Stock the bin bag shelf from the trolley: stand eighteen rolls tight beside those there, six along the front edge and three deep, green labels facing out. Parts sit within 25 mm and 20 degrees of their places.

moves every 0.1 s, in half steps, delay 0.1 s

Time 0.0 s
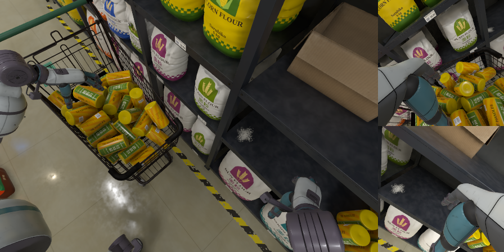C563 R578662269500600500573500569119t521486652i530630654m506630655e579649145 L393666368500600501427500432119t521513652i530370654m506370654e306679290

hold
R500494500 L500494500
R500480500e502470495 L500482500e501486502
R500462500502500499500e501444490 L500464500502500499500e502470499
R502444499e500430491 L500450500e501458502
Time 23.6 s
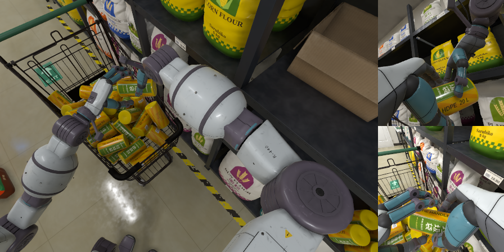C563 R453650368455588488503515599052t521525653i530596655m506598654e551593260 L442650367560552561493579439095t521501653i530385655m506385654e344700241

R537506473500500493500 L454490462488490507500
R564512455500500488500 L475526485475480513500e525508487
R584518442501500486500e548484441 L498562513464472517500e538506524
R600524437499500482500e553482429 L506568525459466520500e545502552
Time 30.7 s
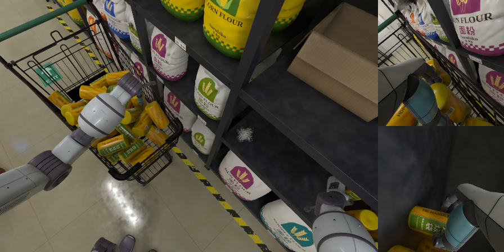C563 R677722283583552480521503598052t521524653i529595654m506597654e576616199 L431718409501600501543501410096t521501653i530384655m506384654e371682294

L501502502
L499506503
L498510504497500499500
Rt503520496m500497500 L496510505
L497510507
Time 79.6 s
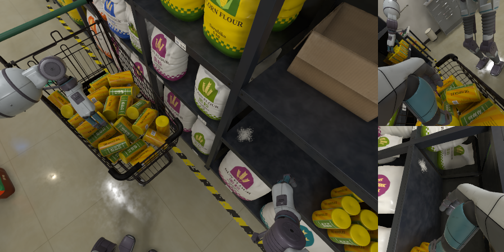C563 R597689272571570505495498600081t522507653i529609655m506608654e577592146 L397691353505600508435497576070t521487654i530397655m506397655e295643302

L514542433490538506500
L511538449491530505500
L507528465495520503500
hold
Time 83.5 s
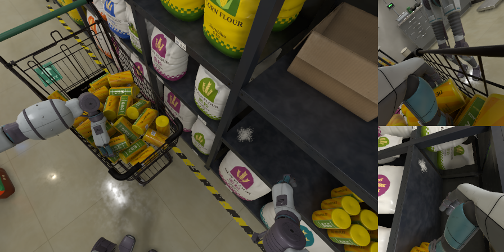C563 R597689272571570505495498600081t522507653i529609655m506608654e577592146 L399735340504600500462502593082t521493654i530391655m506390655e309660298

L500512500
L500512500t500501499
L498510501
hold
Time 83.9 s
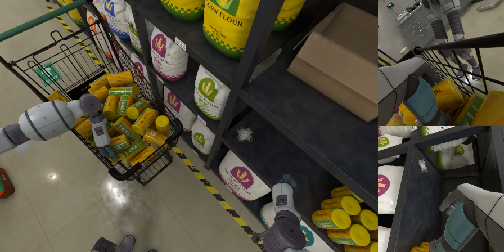C563 R597689272571570505495498600081t522507653i529609655m506608654e577592146 L400738340504600500462502593082t521493653i530391655m506390655e310661298

Lt501501500
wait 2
Lt501496501i500502500m500503500
Lt501494501i500504500m500505500
Lt500495500
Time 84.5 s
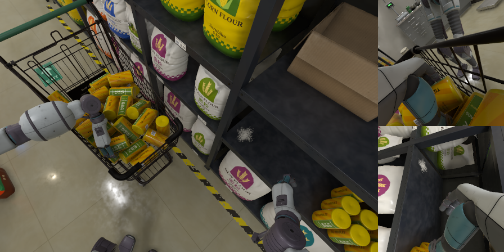C563 R597689272571570505495498600081t522507653i529609655m506608654e577592146 L399738340504600500462502593081t521493653i530391655m506391655e310661298

Lt500497500i500504500m500505500
Lt500497500i500504500m500505500
Lt500497500i500505500m500501500
Lt500501500
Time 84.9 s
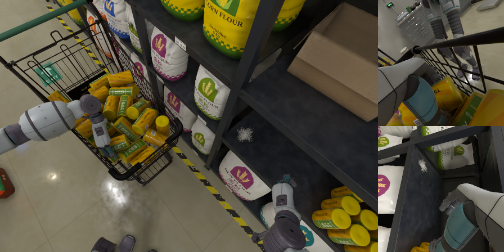C563 R597689272571570505495498600081t522507653i529609655m506608654e577592146 L399738340504600500462502593071t522488653i530396655m506396655e310661298

Lt500494500m500503500
Lt501484499i499509500m500506499
Lt501475497i499514499m500509498
R493496504500498500500 L500492500
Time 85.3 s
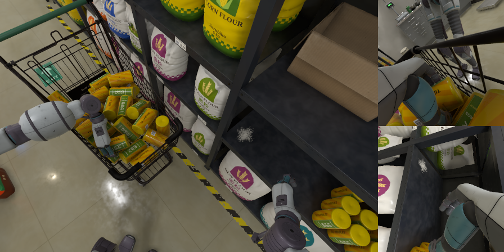C563 R597689272571570505495498600081t522507653i529609655m506608654e577592146 L399738340504600500462502593068t522486654i530398655m506397655e310661298

R482486513502494503500 L500472500t501476496i500516498m500511498
R465470523504488507500 L501446502502500499500i500517498
R446456535507482508500 L503420505t501477497i500517498m500511499e482470516
R426448544508478509500 L514402512502498496500m500510498e487468522
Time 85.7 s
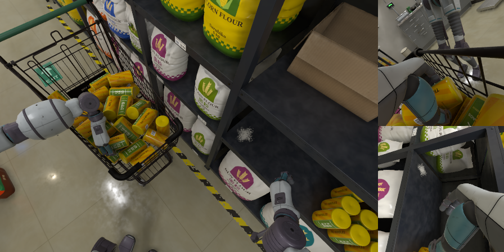C563 R592685276568572511489496599081t522507653i529609655m506608654e576591145 L399730341504600501462501593060t522481653i530401655m506401654e307658299

R412444555507476512500 L531392528506496494500e499472526
R403442563507476512500 L549392536513494487500e502478522
R399446565509476511500 L562394537524490478500
R396448563509476511500 L566400532532488471500
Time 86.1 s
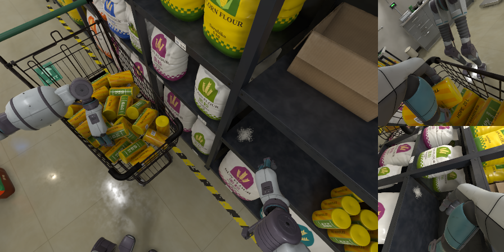C563 R572673289560576526472489595081t522507653i529609655m506608654e577591149 L407708347511599509459497591055t521479653i530404654m505403654e306653303

R395448561509478511500 L568400531537488468500
R393450562508478509500e514498557 L570400530540490469500t502477495i500516497m501511498
R394454564506478510500 L571400532538490470500
R395454566506480510500 L572402534537492468500
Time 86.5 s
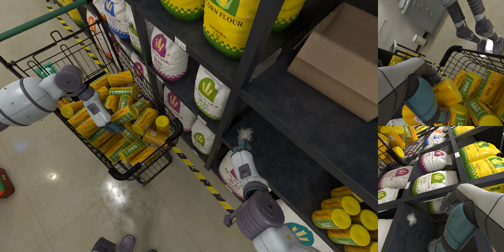C563 R548662302549578539458481589081t522507653i529609655m506608654e580591160 L423686354529589536449482584053t522478653i530405654m506404654e305651304

R392456565506480510500 L572406534539492467500
R392458565507480508500 L567412530538494470500
R392458565507482508500e505502593 L558420526534494475500
R391460563507482508500e502496597 L548432522530496480500
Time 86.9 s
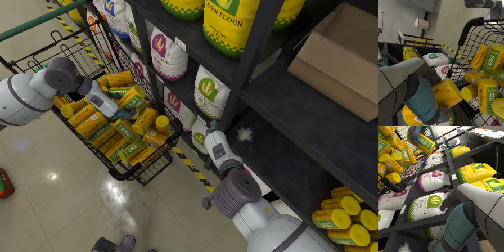C563 R528654315539579548448476582081t522507653i529609655m506608654e581592173 L436668362541571557441473576051t522477653i530406654m506405654e307652305

R389460564507482508500e497498600 L539450518523498484500
R389464564505482509500e492502603 L526468512514498489500
R389460564507482508500e486500604 L513482506508500493500
R389464564506482506500e481502607
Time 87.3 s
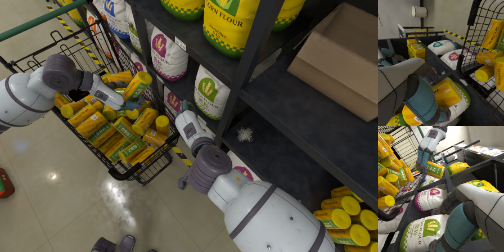C563 R504646329528579555440469574081t522507653i529609655m506608654e581592195 L445656366547556568436468570051t522477653i530406654m506405654e312654306

R388464563506484506500e475502609 L498500501
R388466563505486509500e469502607
R388468563505486509500e464502606
R393472560506486506500
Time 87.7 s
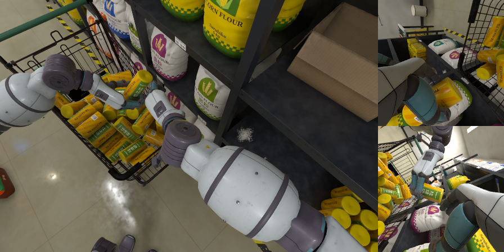C563 R479638342517578560433464565081t522507653i529609655m506608654e575591219 L445656367547555569436468570051t522477653i530406654m506405654e312654306

R405474552505486504500
R422476545505488504500
R441482533505492504500e473498552
R460488519e480498536
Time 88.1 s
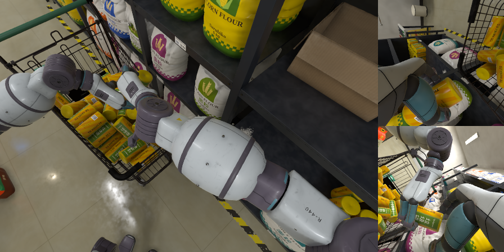C563 R458632354509577564429460558081t522507653i529609655m506608654e566592238 L445656367547555569436468570051t522477653i530406654m506405654e312654306

R482492509501498502500e490500515 Lt500478496
hold
hold
hold
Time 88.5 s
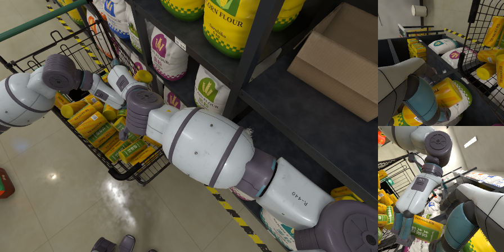C563 R453631357506576564428458556081t522507653i529609655m506608654e564591243 L445656367548555569436468570051t522477653i530406654m506405654e312654306

hold
R503512512501498502500t500501500m500499500
R506526522502496503500t500503500i500499500
R507538531500496504500t500507500i500497500m500498500
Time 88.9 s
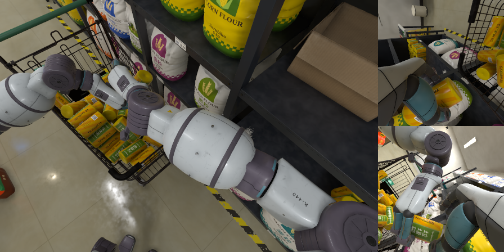C563 R453631357505576565428458555080t522507653i529609655m506608654e564592243 L445656366548555569436468570051t522477653i530406654m506405654e312654306

R507540535500498504500t500501500i501500500m500499500
R503540536i500499500
R501538532
R498528524 L499498498
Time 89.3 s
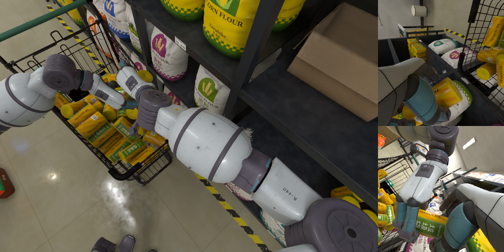C563 R454640365502576565428456554076t522511653i530607655m506607654e562599245 L445656367547555569436468570051t522477653i530406654m506405654e312654306

R501522518t500499500
R501510509
hold
R499500498
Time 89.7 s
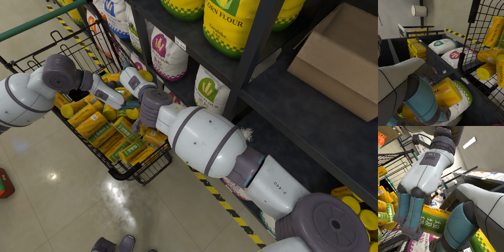C563 R454645369502576565428456554077t522509653i529607655m506607654e560602247 L445656366548555569436468570051t522477653i530406654m506405654e311654306

hold
Rt500502500i500499500m500498500
Rt500505500i500496500m500495500
hold
Rt500505500i500496500m500495500
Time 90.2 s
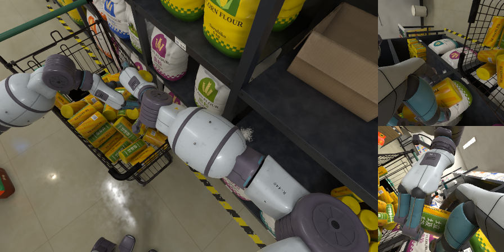C563 R454645369502576565428456554074t522511653i529606655m506605654e560602247 L445656366548555569436468570051t522477653i530406654m506405654e311654306

Rt500504500i500496500m500495500
Rt500504500i500495500m500495500
Rt500504500i500495500m500495500
Rt500504500i500495500m500495500
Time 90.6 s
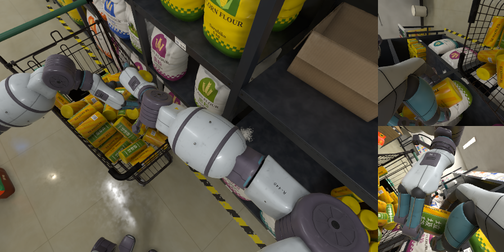C563 R454645369502576565428456554061t522517653i529599655m506598654e560602247 L445656366548555569436468570051t522477653i530406654m506405654e311654306

Rt500504500i500495500m500495500
Rt500504500i500495500m500495500
Rt499499500i501500500m500501500
Rt500507499i500495499m500498499
Rt501517497i500489498m500495498
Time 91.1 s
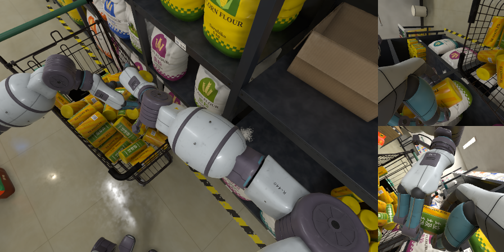C563 R454644369502576565428456554055t522519653i530595655m506594655e560602247 L445656366548555569436468570051t521477653i530406654m506405654e312654306

Rt502524496i500484497m500492498
hold
Rt502523496i500484497m500491498
hold
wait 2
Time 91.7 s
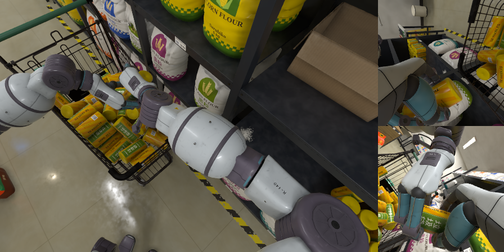C563 R454645369502576565428456554048t522523653i530593654m506592654e560602247 L445656366548555569436468570049t521476653i530407654m506406654e311654306

hold
hold
R500498500
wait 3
L500500500t501489498i500507499m500504499
Lt501500500i500501500m500501500
Lt500501500i500499500m500499500
L499498498
Lt500499500i500499500m500499500
Lt500501500i500499500m500499500
